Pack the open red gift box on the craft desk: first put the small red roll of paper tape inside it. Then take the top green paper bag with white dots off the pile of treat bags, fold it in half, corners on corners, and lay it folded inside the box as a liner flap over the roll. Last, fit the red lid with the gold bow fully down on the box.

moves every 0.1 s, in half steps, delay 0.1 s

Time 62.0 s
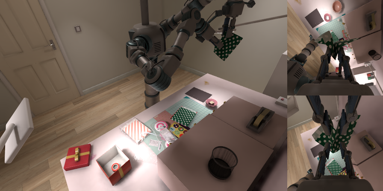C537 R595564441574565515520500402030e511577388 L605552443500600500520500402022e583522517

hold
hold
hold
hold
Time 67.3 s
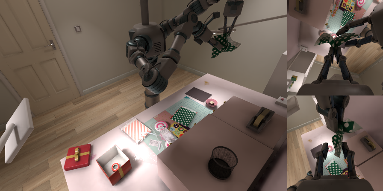C537 R593565441577562516520500402042e508580387 L605552443500600500412500547006e587527516

hold
hold
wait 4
R500496500500500500486
R500496498500500500472
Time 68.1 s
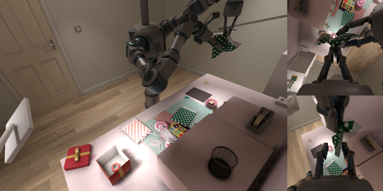C537 R593565441577562516520500402042e508580387 L605552443500600500412500547006e587527516

R501498496
R500498498
hold
hold
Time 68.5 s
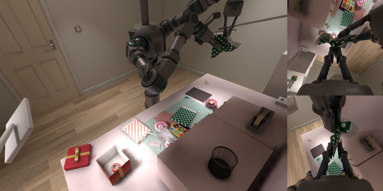C537 R593565439577562516520500402014e507580387 L605552443500600500412500547006e587527516

R499496504498500500492
hold
hold
hold
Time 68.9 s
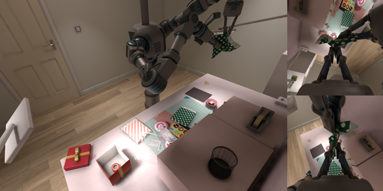C537 R593565439577562515520500402004e507580387 L605552443500600500412500547006e587527516

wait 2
L497498505498500500512
hold
L499498506
L499498506500500500500
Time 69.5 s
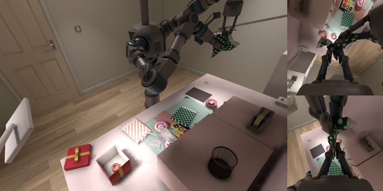C537 R593565439577562516520500402002e507580387 L605552443500600500412500547018e587527517

R499498504 L499498506500500500512
R500502502
R499508504 L499498504500500500514
R497516503
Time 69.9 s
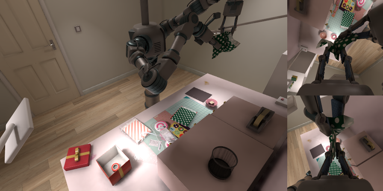C537 R593565439577562516520500402002e507580387 L605552443500600500412500547033e587527516

R497522503 L497498505500500500507
R499526504
R499524504
R499518504 L499498506
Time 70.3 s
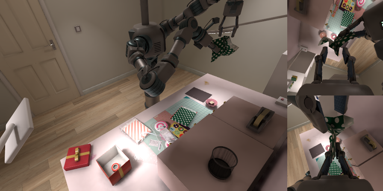C537 R593571439577562516520500402002e505583387 L605552443500600500412500547045e587527516

R499510504
hold
hold
hold
R498494510 L499498506500480500507
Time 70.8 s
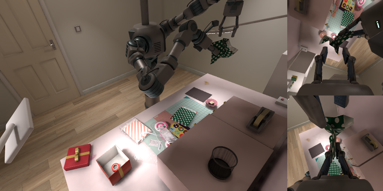C537 R593573439577562515520500402002e504584387 L605552443500600500412500547045e587527516

R497490520 L499498506500460500500
R496486532 L497498505500442500500
R497480536 L499498506500432500500
R499470531 L499498506500438500500e489496495
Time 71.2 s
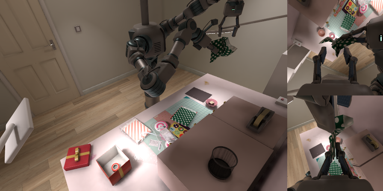C537 R593572442577562515520500402002e506583387 L605552443500600500403500523052e586527516

R498462518 L499498506498452500500
R498458508 L497496505498472500500
R499460504 L497498505500490500500
R499468504
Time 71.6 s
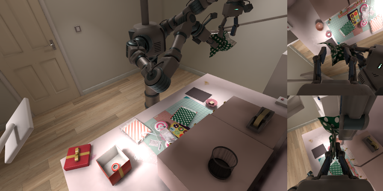C537 R593565446577562515520499402002e511579389 L605552443500600499401500487052e586525517

R499476504
R499486504
R499492504
hold
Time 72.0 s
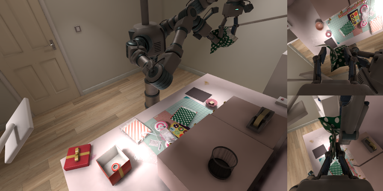C537 R593560446577562515520500402002e513576389 L605552443500600500401500486052e586525517

hold
R499490504 L499498506500500500496
R497482503 L499498506500500500486
R497476503
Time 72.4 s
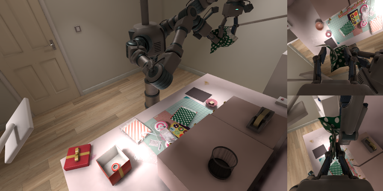C537 R593560446577562516520500402002e513575389 L605552443500600500401500486051e586525517

R497474503 L497498505500500500487
R495476503
R495478503 L499498506500500500484
R495484503500500498500 L499498506
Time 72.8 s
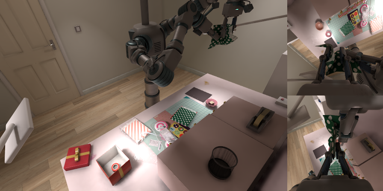C537 R592555446577562516520500402002e514572389 L605552443500600500401500486026e586525516

R497490503
hold
hold
hold
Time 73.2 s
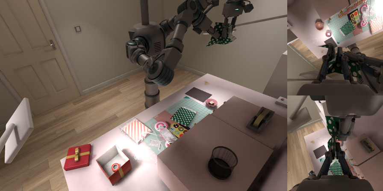C537 R592553446577561516520500402002e514572389 L605552443500600500401500486014e586525516

L497498505498500500492
hold
hold
hold
hold
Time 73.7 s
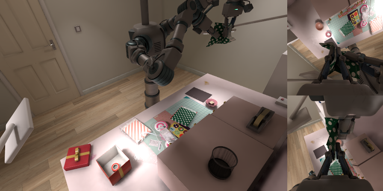C537 R592553446577561516520500402002e514572389 L605552443500600500401500486004e586525517

hold
R495498505 L499498506500496500500
R488502507500500502500 L499498506500486500500
R479508509 L497498505500472500500
R472514512500500502500 L497496503500456500497
R466516512499500504500 L497496503500444500500
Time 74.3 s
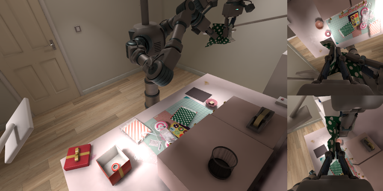C537 R590554447577562516520500402002e513572389 L605552443500600500403500476004e586525517

R463514510499500504500 L499498506500436500505
R462510503499500506500 L499498506500434500500
R461504499498500508500 L499498506500438500497
R466498496498498508500 L499498506500450500500
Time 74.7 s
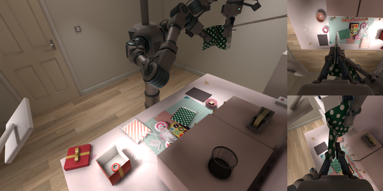C537 R582558448575564515520500402002e509573387 L605552443500600500424500436004e585524517

R473496493499498506500 L499498506500464500500
R484496496499500504500 L499498506500480500505
R494496501 L499498506500492500500
R499496504500500502500 L499498506500498500497
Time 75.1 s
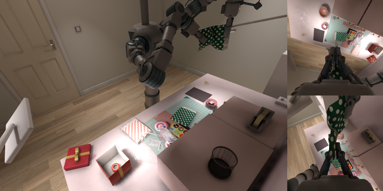C537 R576558446573567515520500402002e505572386 L605552443500600500445500417003e585524517

hold
hold
L499498506500500500505
hold
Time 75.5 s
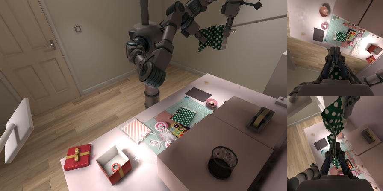C537 R576558446572568515520500402002e505571386 L605552443500600500445500416002e585524517

L499498506500500500497
hold
hold
L497498505498500500505
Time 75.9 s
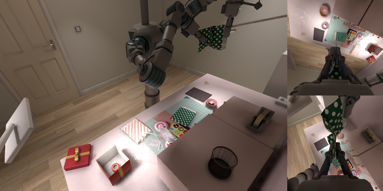C537 R576558446572568515520500402002e505571386 L605552443500600500445500416002e585524516

hold
hold
hold
R491496496500500502500 L499498506500488500500
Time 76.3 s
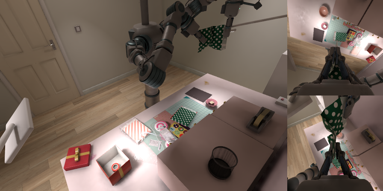C537 R576558446572568515520500402002e505571386 L605552443500600500446500416002e585524517

R480494487499500504500 L499498506500472500500
R477490476499500506500 L497498505500452500497
R477488466498500508500 L497498505500436500500
R485490468498500508500 L497498503500428500500
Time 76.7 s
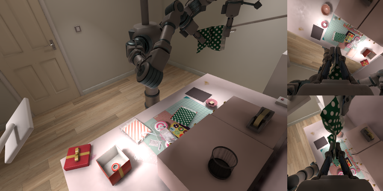C537 R573557443570570515520500402002e501571385 L605552443500600500463500407003e585523517

R493492476 L499498504500428500505
R498494489 L499498506500442500500
R500496498500500502500 L501498506500462500500
R499496504 L499498506500482500497
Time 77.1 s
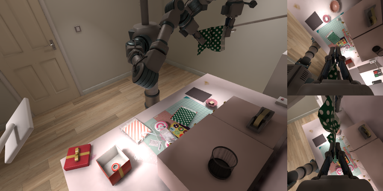C537 R571556437568572514521500402002e498571384 L605552443500600500512500401003e584523517

L499498506500494500500
hold
L499498506500500500505
hold
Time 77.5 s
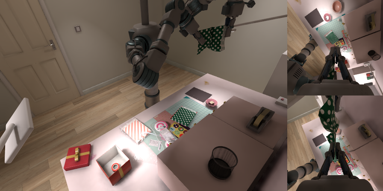C537 R571556437567573514521500402002e498571384 L605552443500600500521500402001e584523517

L497498505500500500497
hold
hold
L499498506500500500505
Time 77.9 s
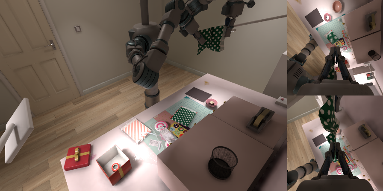C537 R571556437567573514521500402002e498571384 L605552443500600500521500402001e584523517

hold
L499498506498500500497
hold
L499496506500500500505
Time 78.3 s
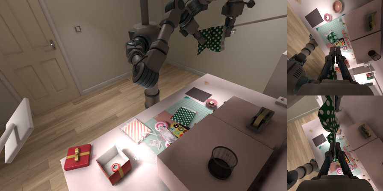C537 R571556437567573514521500402002e498571384 L605552443500600500521500402002e584523517

hold
hold
L497500505500502500497
hold
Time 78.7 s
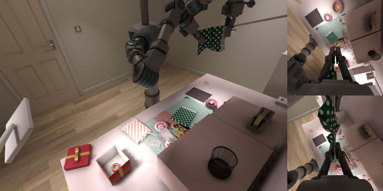C537 R571556437567573514521500402002e498571384 L605552443500600500521500402004e584523517

hold
L499496506500500500505
hold
L499498506498500500497
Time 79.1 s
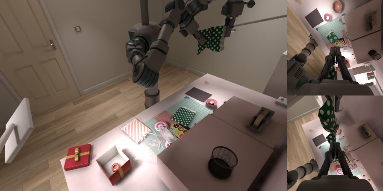C537 R571556437567573514521500402002e498571384 L605552443500600500520500402003e584523517

hold
L499498506500500500513
hold
hold
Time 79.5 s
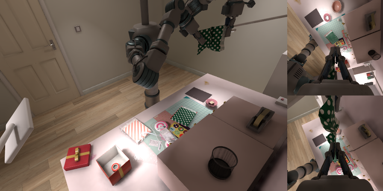C537 R571556437567573514521500402002e498571384 L605552443500600500520500402001e584523517

hold
hold
hold
R503496505 L499498506500504500504
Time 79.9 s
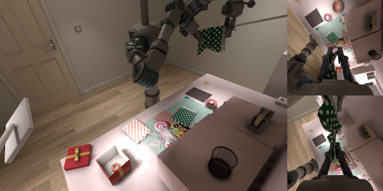C537 R571556437567573514521500402002e498571384 L605552443500600500520500402016e584523517

R509492506 L497498505500512500500
R514490510 L497498505498520500500
R520488513 L499498506498524500500
R520486513 L501496506500520500494
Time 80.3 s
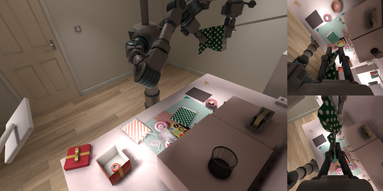C537 R573555437567573514521500402002e500570385 L605552443500600500512500401020e584523517

R514488512 L499498506500514500500
R506492508 L497498505500510500500
hold
R499496504
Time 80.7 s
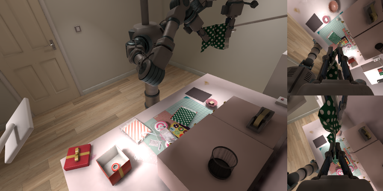C537 R576554439567573514521500402002e504569386 L605552443500600500500500400014e584523517

hold
L499498506500500500493
L499498506500500500493
L499498506500500500494
